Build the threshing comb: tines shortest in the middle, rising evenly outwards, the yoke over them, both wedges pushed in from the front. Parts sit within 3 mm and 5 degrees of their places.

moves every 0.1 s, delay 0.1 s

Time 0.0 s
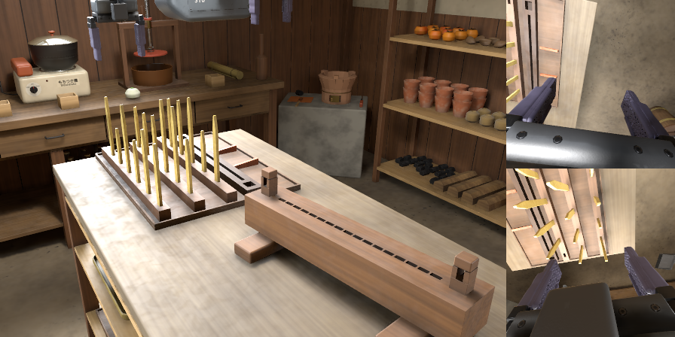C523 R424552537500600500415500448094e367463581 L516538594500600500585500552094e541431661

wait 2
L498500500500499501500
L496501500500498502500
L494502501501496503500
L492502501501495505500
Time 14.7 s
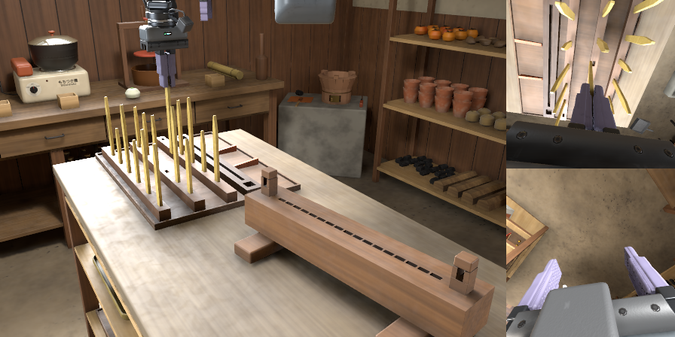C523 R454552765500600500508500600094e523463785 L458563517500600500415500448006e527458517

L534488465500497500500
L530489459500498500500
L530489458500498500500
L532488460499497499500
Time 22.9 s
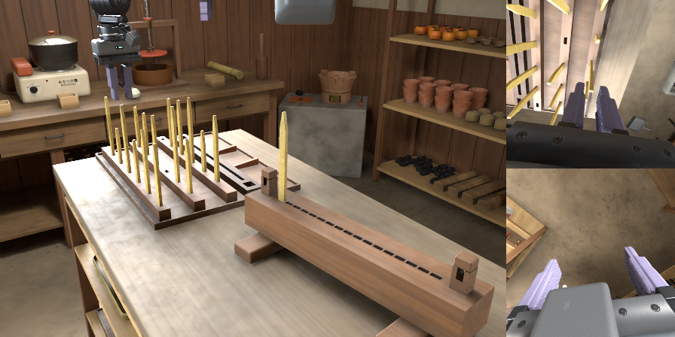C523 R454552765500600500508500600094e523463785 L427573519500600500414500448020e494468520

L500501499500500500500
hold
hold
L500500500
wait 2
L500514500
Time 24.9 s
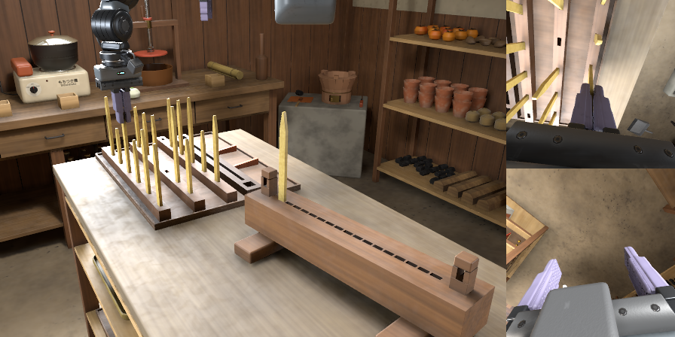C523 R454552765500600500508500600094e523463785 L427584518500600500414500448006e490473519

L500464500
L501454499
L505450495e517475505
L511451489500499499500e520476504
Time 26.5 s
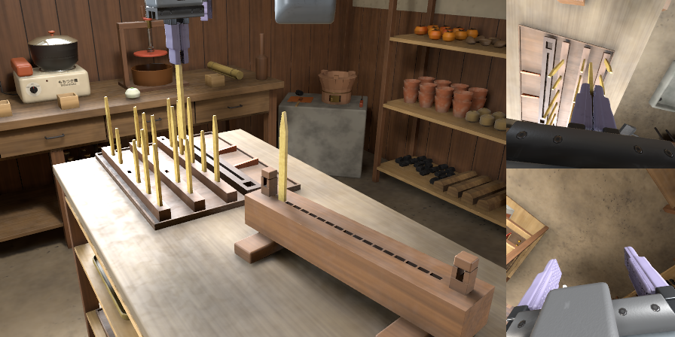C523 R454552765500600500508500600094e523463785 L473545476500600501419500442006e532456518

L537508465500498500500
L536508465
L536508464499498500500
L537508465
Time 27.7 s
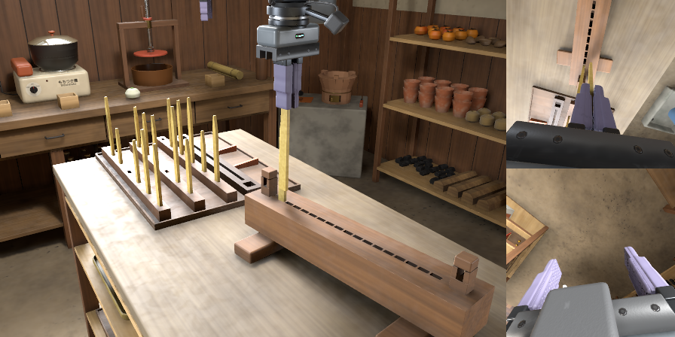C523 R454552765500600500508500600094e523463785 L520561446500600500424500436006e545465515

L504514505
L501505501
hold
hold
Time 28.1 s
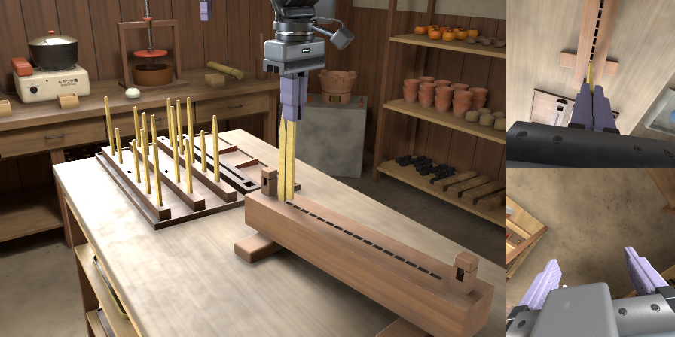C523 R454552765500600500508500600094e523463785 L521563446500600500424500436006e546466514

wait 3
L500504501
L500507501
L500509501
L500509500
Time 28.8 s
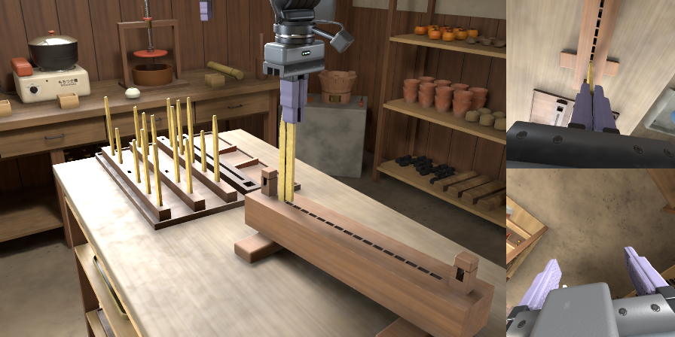C523 R454552765500600500508500600094e523463785 L521565447500600500424500435006e547467514

L500506500
hold
hold
hold
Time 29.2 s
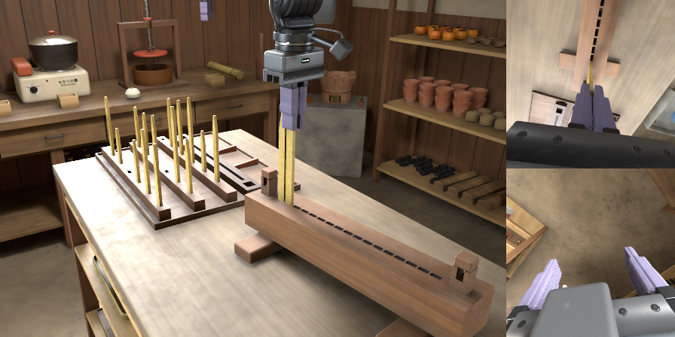C523 R454552765500600500508500600094e523463785 L521567447500600500424500436006e547468513

hold
L501509500
L501517500
L500517500
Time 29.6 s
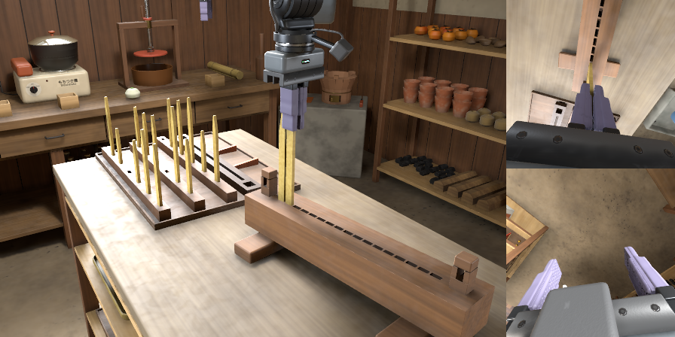C523 R454552765500600500508500600094e523463785 L521570447500600500424500436006e547470513

L500512500500499500514
L500506500
L500502500
hold
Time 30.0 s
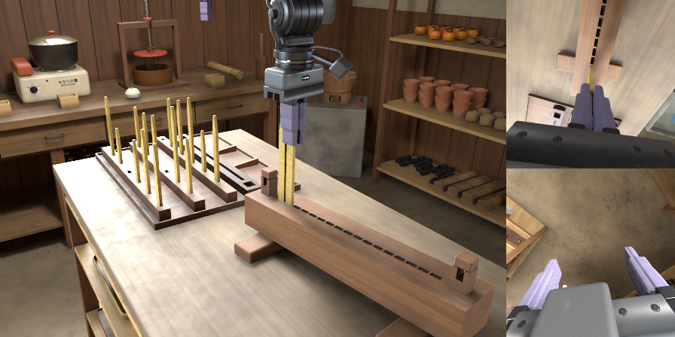C523 R454552765500600500508500600094e523463785 L521574447500600500424500435006e547471512

hold
hold
L500497500
L500486500
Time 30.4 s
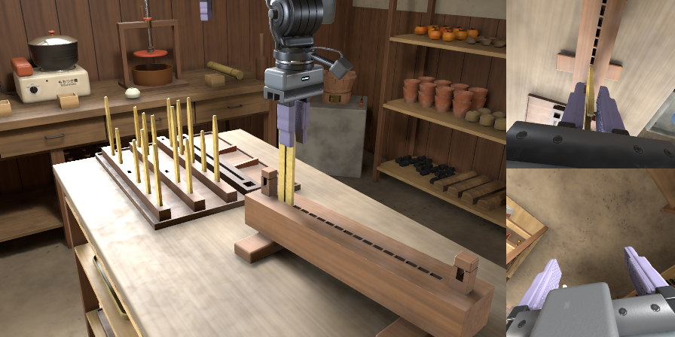C523 R454552765500600500508500600094e523463785 L521574447500600500424500435020e547471512

L499474500
L498463502
L494459506
L485470514500501500500
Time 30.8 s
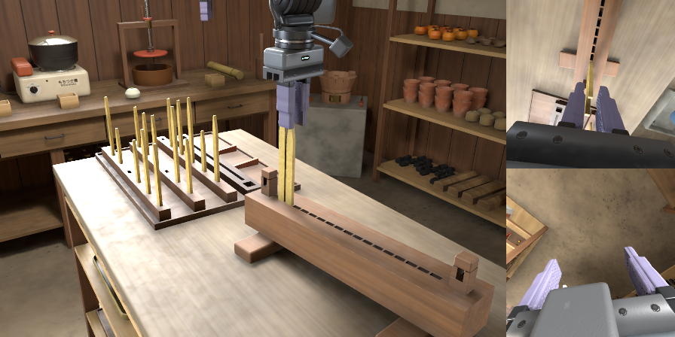C523 R454552765500600500508500600094e523463785 L520561447500600500424500435020e547463516

L475485523
L467497530500501500500
L463503533500502500500
L462505535
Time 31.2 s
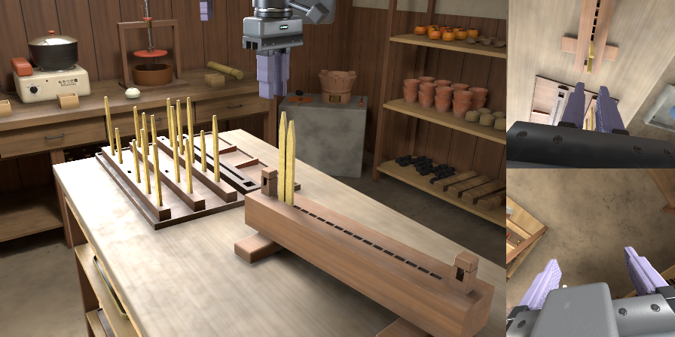C523 R454552765500600500508500600094e523463785 L508555458500600499423500436020e548459518

L462505535501502500500
L462505535
L462506536500501500500
L462505536500502500500
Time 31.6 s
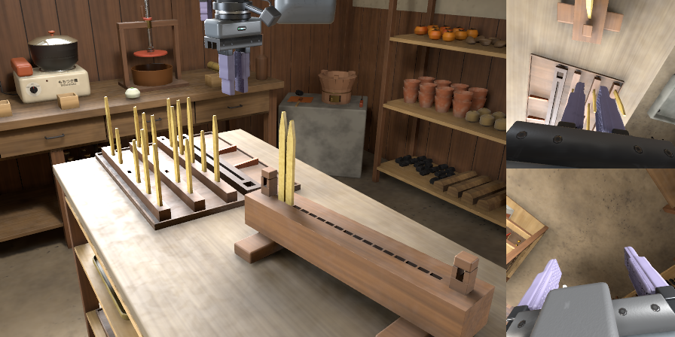C523 R454552765500600500508500600094e523463785 L491558474500600500421500438020e545460517

L462505535e483505494
L461505535501501500500
L462506535500502500500
L462505535
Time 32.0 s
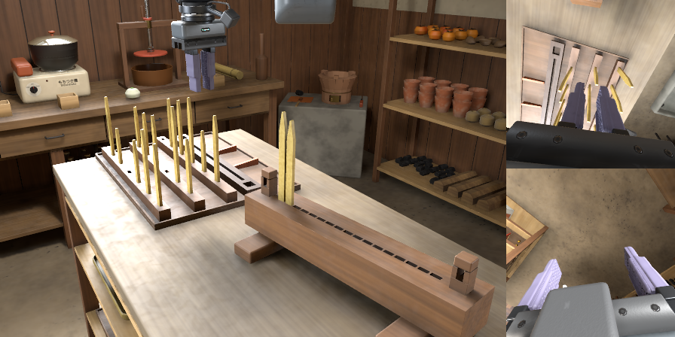C523 R454552765500600500508500600094e523463785 L473560490501600500420500440020e537464514

L462505535501502500500
L462505535e470510495
L462505535500501500500e466506499
L462505535500502500500e465510499
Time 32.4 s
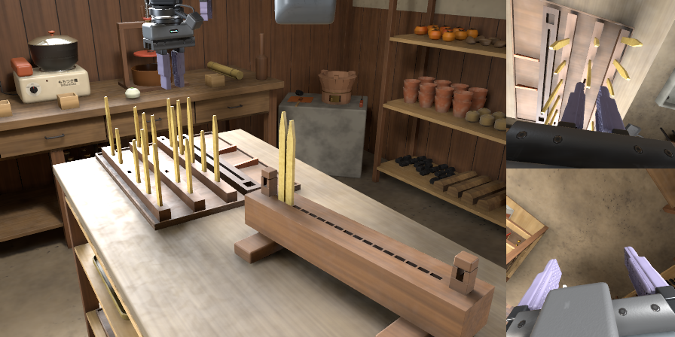C523 R454552765500600500509500600094e523463784 L454562507501600500418501442020e523468511

L461505535500502501500e464512500
L461505534e462505505
L462504534500501501500
L463504534500502500500
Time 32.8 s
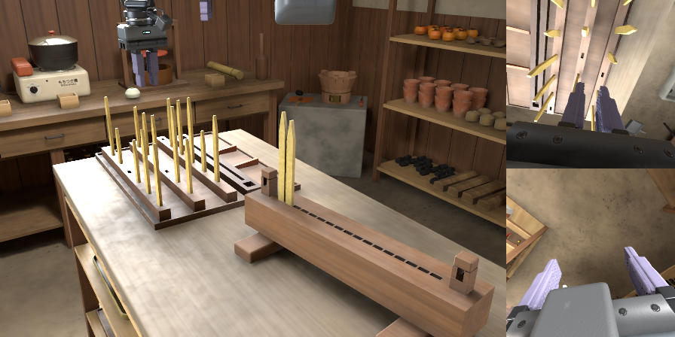C523 R454552765500600500508500600094e523463784 L439565520500600499417500444020e506470514

L462505535501502500500
L461505536501502501500
L462505536500502501500
L463508534500502500500e461501526
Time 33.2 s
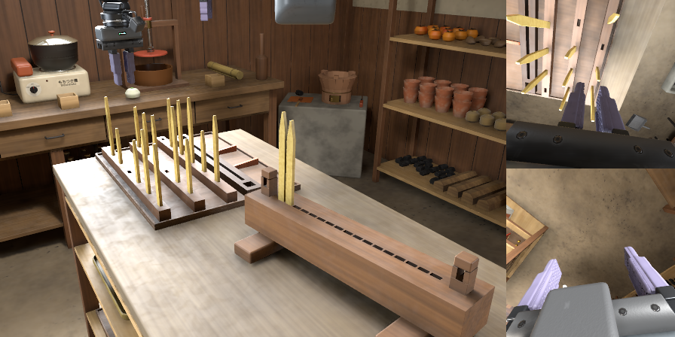C523 R454552765500600500508500600094e523463784 L422567536500600500416500446020e487466525

L466513531
L477518522
L487519512501501501500
L495514504
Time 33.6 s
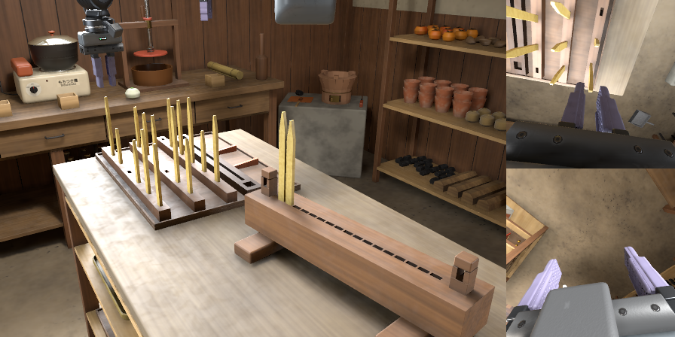C523 R454552765500600500508500600094e523463785 L409573548501600500415501447020e474470533

hold
L500501499
L500500499
hold
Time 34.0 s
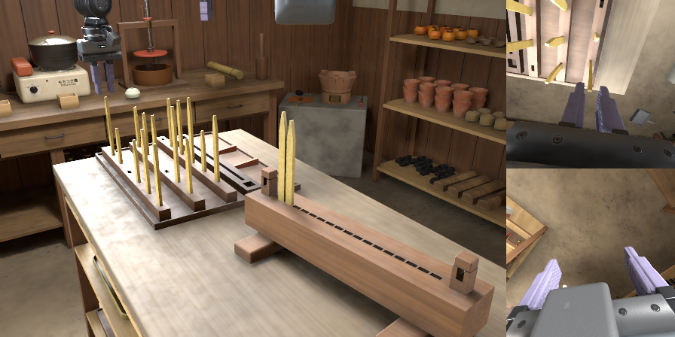C523 R454552765500600500508500600094e523463785 L408576548500600500415500448020e474470533

L500500500
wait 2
L501514500499500500500
L501528500499500500493
L501530501
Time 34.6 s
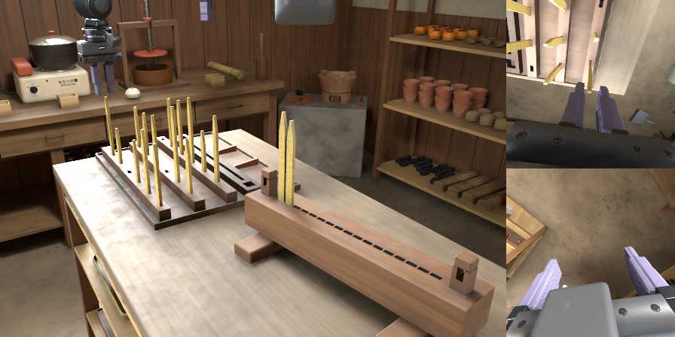C523 R454552765500600500508500600094e523463785 L409580548500600500415500448020e472473533

L500524500
L500514500
hold
hold
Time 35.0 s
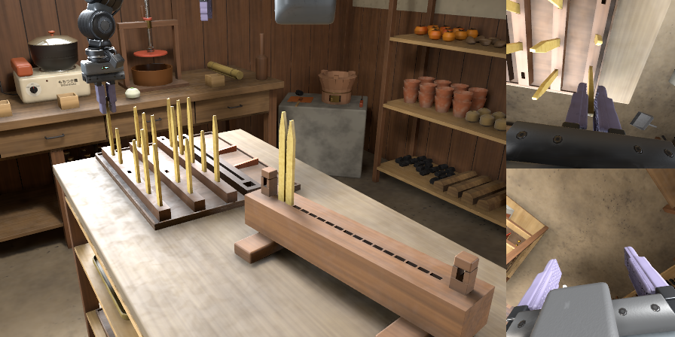C523 R454552765500600500508500600094e523463785 L409589548500600500415500448013e470477534

L500500499500500500487
hold
L500500500
hold
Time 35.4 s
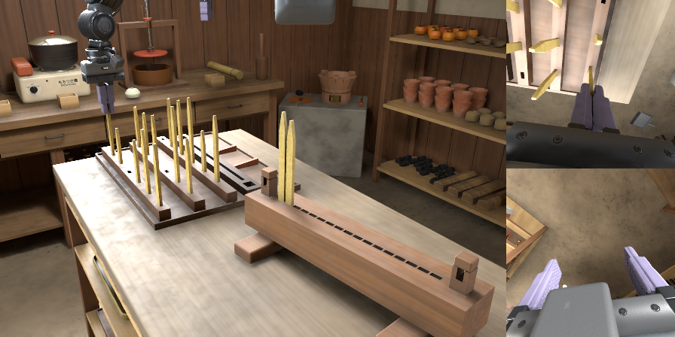C523 R454552765500600500508500600094e523463785 L409589548500600500415500448006e470477534

L500498500
L500488500
L500476500
L500461500
L501451498
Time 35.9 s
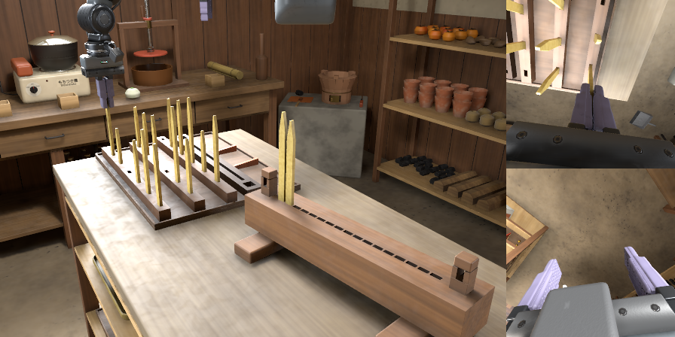C523 R454552765500600500508500600094e523463785 L409581548500600500415500448006e473471533

L507449492
L514452486500499499500
L521460477
L527467470500499499500
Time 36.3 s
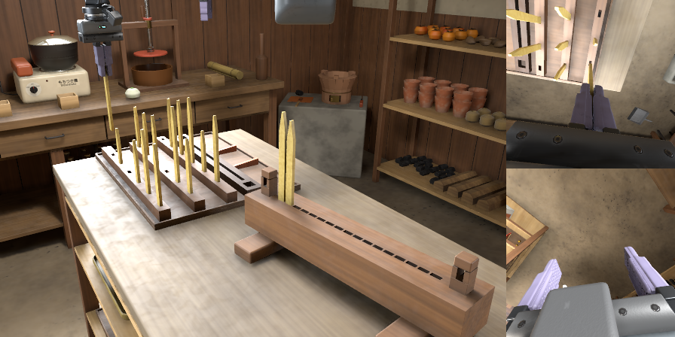C523 R454552765500600500508500600094e523463785 L414557542500600500415500447006e484462529

L532474466
L533477465500499500500e538492483
L534479464500498500500e538486491
L534479463e537483497
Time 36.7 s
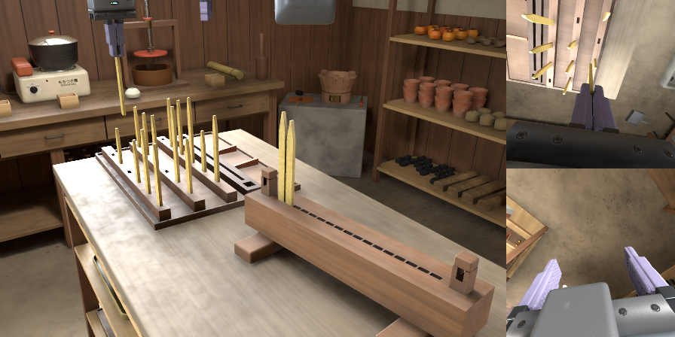C523 R454552765500600500508500600094e523463785 L429546527500600500416500445006e502458522

L534479463499499499500e535481502
L533478463499498499500e533484502
L534479463e532488501
L534482463500499500500e529484507
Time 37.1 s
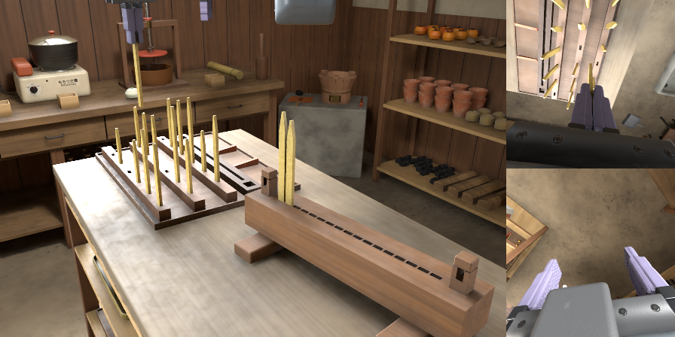C523 R454552765500600500508500600094e523463785 L443538512500600500417500444006e518452522

L535488462500499500500e526486508
L536494460499498500500
L536502461
L536508461500499499500
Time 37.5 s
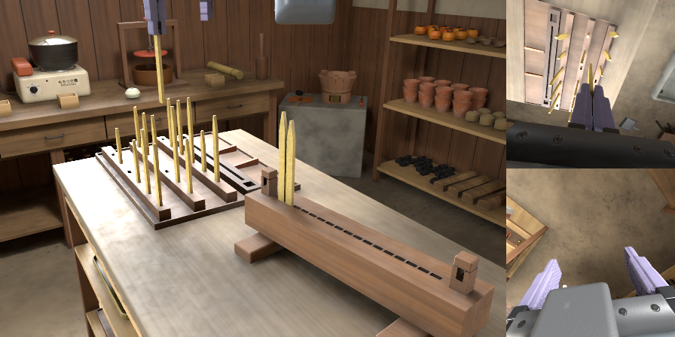C523 R454552765500600500508500600094e523463785 L459534495500600500419500442006e529449524

L536512461500498499500
L535513462e516510493
L535514462499499500500e514510493
L536514462499499500500e510507496
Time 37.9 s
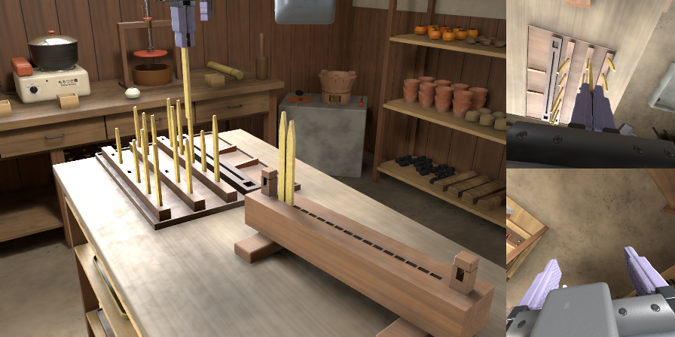C523 R454552765500600500508500600094e523463785 L475539478500600500420500441006e536452521

L536514462500498500500
L535513462
L535513462499499500500
L535514462499498500500
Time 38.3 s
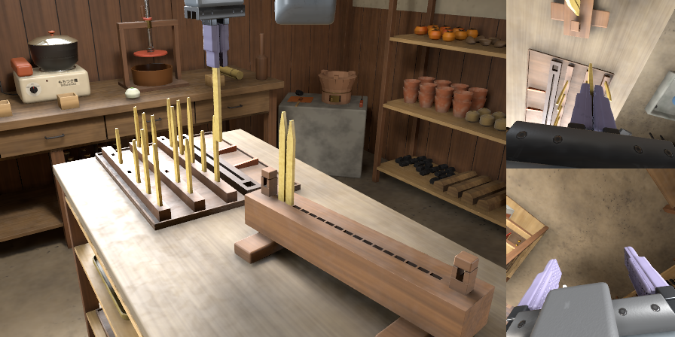C523 R454552765500600500508500600094e523463785 L491545461500600500421500439006e538456519

L535514462
L535514462500499500500e492513491
L537513465499498499500
L538514471
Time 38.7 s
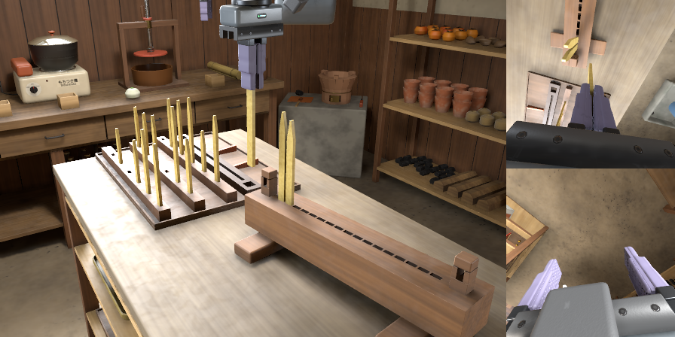C523 R454552765500600500508500600094e523463785 L510552443500600500423500437006e535462514

L536518488499499500500
L532521504500499500500
L521523511500499500500
L510522510
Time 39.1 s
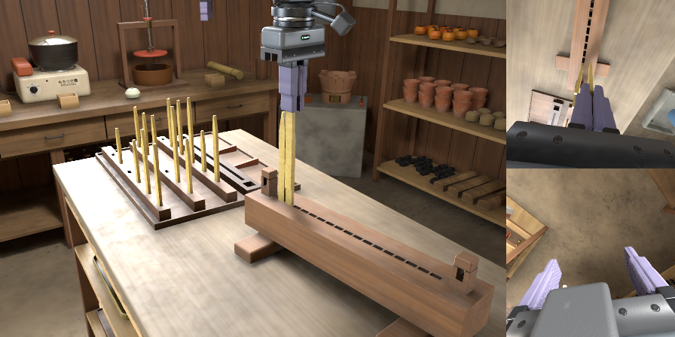C523 R454552765500600500508500600094e523463785 L523561442500600500424500435006e543466514

L504514505
L501505501
L500501500
hold
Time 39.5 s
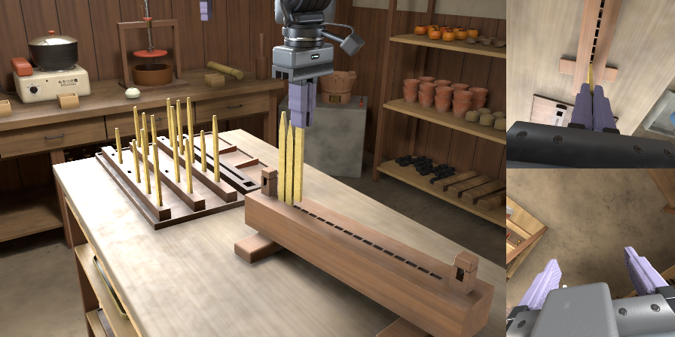C523 R454552765500600500508500600094e523463785 L524565443500600500424500435006e545467513

hold
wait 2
L499503499
L499506499
L499506500
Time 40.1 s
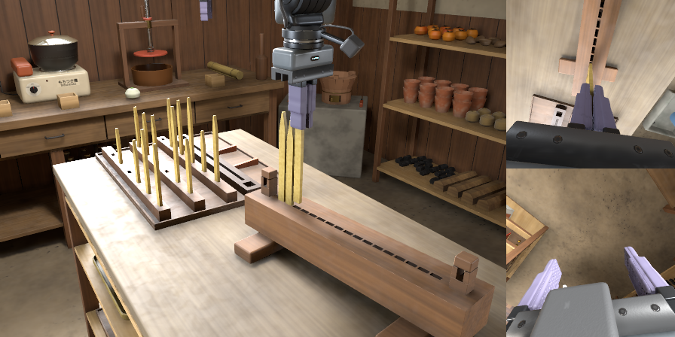C523 R454552765500600500508500600094e523463785 L524567443500600500424500435006e545468513

L500505500
L500507500
L500507500
L500504500
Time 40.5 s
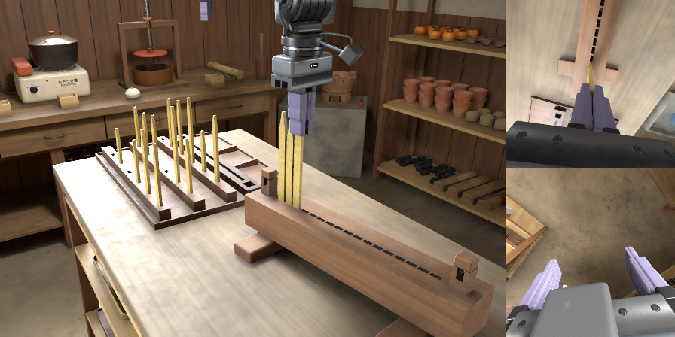C523 R454552765500600500508500600094e523463785 L524569443500600500424500435006e545469512

hold
hold
L500509500
L500517500
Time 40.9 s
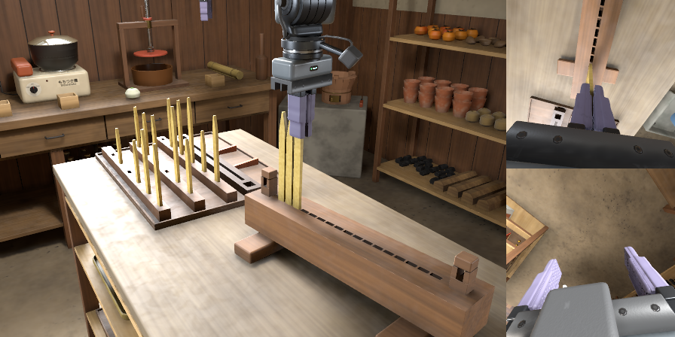C523 R454552765500600500508500600094e523463785 L524571443500600500424500435006e545470512

L500517500
L500512500500500500514
L500506500
hold
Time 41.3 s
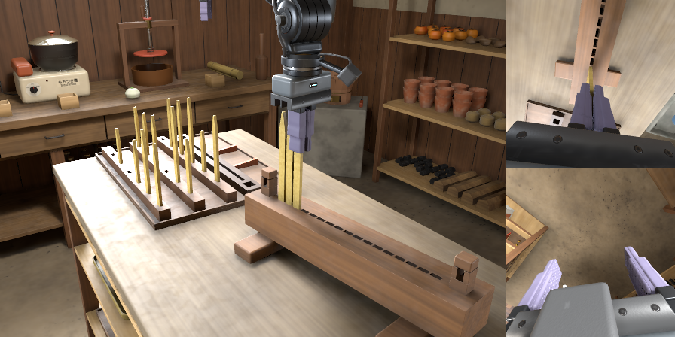C523 R454552765500600500508500600094e523463785 L524577443500600500424500435006e544473511

hold
L500500500
hold
L500498500
